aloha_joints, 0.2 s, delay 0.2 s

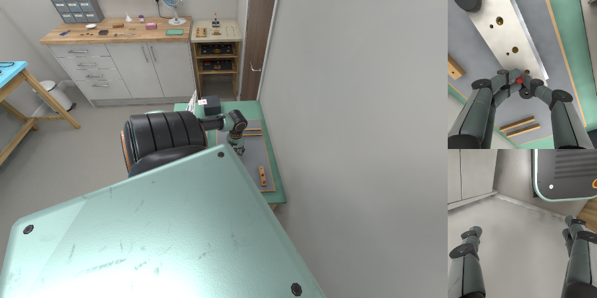R joints -6 2 32 0 -24 -88, 184 -265 627, 3 -4 -100, 2 100 -4, 126, tips 0 -75 146, 12 74 147, -12 74 147. L joints -15 51 91 50 -75 -54, 350 505 943, 1 1 -100, -58 82 0, 1, tips 0 9 145, 12 -10 147, -12 -9 146. Torso joints 930. Base. Head 65 54. Camera 83 68 1682, 25 53 -81, 90 -43 0
[-0.270, 0.884, 1.596, 0.871, -1.302, -0.936, 0.01, 0.000, 0.009, 0.145, 0.012, -0.010, 0.147, -0.012, -0.009, 0.146, -0.110, 0.033, 0.565, -0.008, -0.422, -1.540, 1.00, 0.000, -0.075, 0.146, 0.012, 0.074, 0.147, -0.012, 0.074, 0.147, 0.930, 0.000, 0.000, 0.000, 1.129, 0.943]

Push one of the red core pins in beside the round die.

[-0.281, 0.878, 1.597, 0.855, -1.276, -0.928, 0.00, 0.000, 0.006, 0.144, 0.012, -0.007, 0.145, -0.012, -0.006, 0.146, -0.110, 0.033, 0.565, -0.008, -0.422, -1.539, 1.00, 0.000, -0.075, 0.146, 0.012, 0.074, 0.147, -0.012, 0.074, 0.147, 0.930, 0.000, 0.000, 0.000, 1.129, 0.943]
